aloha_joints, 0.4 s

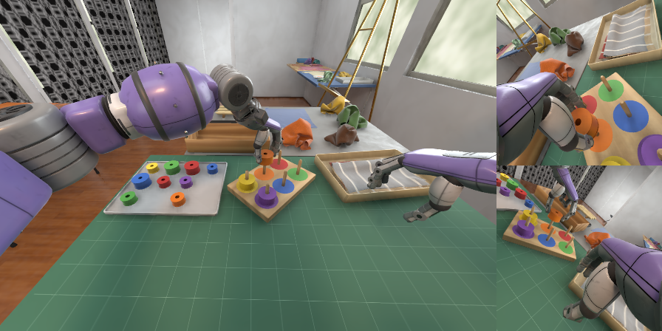R joints 113 99 -62 139 -96 53 -155, 433 -274 122, 16 7 -98, 92 36 18, 60, tips 15 9 125, 21 84 125, 4 84 125, -13 85 122. L joints 130 20 -84 81 81 -62 17, 623 -53 95, 0 -1 -100, -69 72 0, 41, tips 15 -16 125, 24 -71 125, 7 -73 125, -10 -43 56. Torso joints 247. Base. Head 0 37. Camera 219 0 362, 80 0 -60, 0 -100 0
[2.264, 0.345, -1.460, 1.417, 1.415, -1.075, 0.300, 0.43, 0.015, -0.016, 0.125, 0.024, -0.071, 0.125, 0.007, -0.073, 0.125, -0.010, -0.043, 0.056, 1.970, 1.732, -1.089, 2.425, -1.676, 0.923, -2.714, 0.62, 0.015, 0.009, 0.125, 0.021, 0.084, 0.125, 0.004, 0.084, 0.125, -0.013, 0.085, 0.122, 0.247, 0.000, 0.000, 0.000, 0.000, 0.649]

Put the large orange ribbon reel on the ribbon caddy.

[2.245, 0.349, -1.467, 1.424, 1.398, -1.060, 0.306, 0.27, 0.015, -0.028, 0.123, 0.024, -0.067, 0.124, 0.007, -0.067, 0.124, -0.010, -0.043, 0.055, 1.970, 1.732, -1.089, 2.426, -1.676, 0.923, -2.714, 0.62, 0.015, 0.010, 0.125, 0.021, 0.084, 0.125, 0.004, 0.084, 0.125, -0.013, 0.085, 0.122, 0.247, 0.000, 0.000, 0.000, 0.002, 0.649]
